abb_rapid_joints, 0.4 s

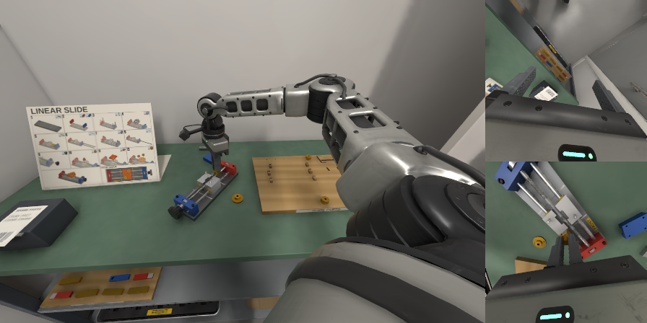R joints 102 52 -108 88 -81 80 -44, 495 -297 98, 1 3 -100, 98 -22 1, 11. L joints -35 134 53 96 125 -94 38, 420 262 301, 0 0 -100, 0 100 0, 110. Torso joints 435. Base. Head -43 36. Camera 104 -60 444, 59 -55 -59, -68 -73 0
T_ROB_R: MoveAbsJ [102.2,52.2,-108.2,87.8,-81.2,80.4,-43.8], vmax, fine, tool0;
T_ROB_R: g_MoveTo 10.7;
T_ROB_L: MoveAbsJ [-35.0,133.8,52.5,95.6,125.2,-93.6,38.3], vmax, fine, tool0;
T_ROB_L: g_MoveTo 110.0;
Set_torso [435.2];
Set_base [0.0,0.0,0.0];
Set_head [-42.9,36.0];

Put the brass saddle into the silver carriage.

T_ROB_R: MoveAbsJ [100.0,53.7,-105.8,90.8,-80.2,73.9,-43.5], vmax, fine, tool0;
T_ROB_R: g_MoveTo 0.1;
Set_base [-0.1,-0.1,0.0];
